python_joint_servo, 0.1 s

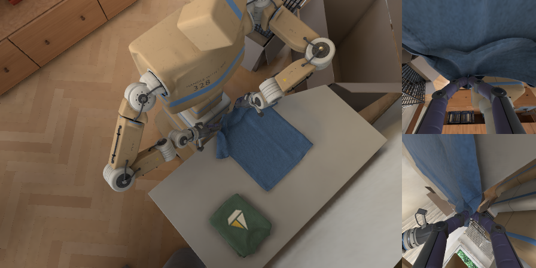R joints 54 58 -105 139 -6 -23 -97, 219 -64 769, 16 82 -55, -70 -30 -65, 0, tips 0 -6 148, 0 9 148. L joints 98 7 -111 113 -63 23 -74, 194 95 766, -45 0 -89, 0 -100 0, 0, tips 0 7 147, 0 -9 148. Torso joints 390. Base. Camera 464 -358 1941, -22 17 -96, 65 76 -2
right.servo_j([0.950, 1.005, -1.834, 2.422, -0.103, -0.395, -1.692])
right.gripper.move(0.000)
right.move_thumb(0.000, -0.006, 0.148)
right.move_index(0.000, 0.009, 0.148)
left.servo_j([1.718, 0.120, -1.933, 1.969, -1.093, 0.397, -1.300])
left.gripper.move(0.000)
left.move_thumb(0.000, 0.007, 0.147)
left.move_index(0.000, -0.009, 0.148)
torso.move(0.390)
base.move(0.000, 0.000, 0.000)

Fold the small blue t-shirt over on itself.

right.servo_j([0.941, 1.038, -1.833, 2.396, -0.099, -0.302, -1.862])
right.move_thumb(0.000, 0.020, 0.132)
right.move_index(0.000, -0.028, 0.124)
left.servo_j([1.712, 0.123, -1.931, 1.975, -1.093, 0.399, -1.287])
left.move_thumb(0.000, -0.019, 0.132)
left.move_index(0.000, 0.027, 0.125)
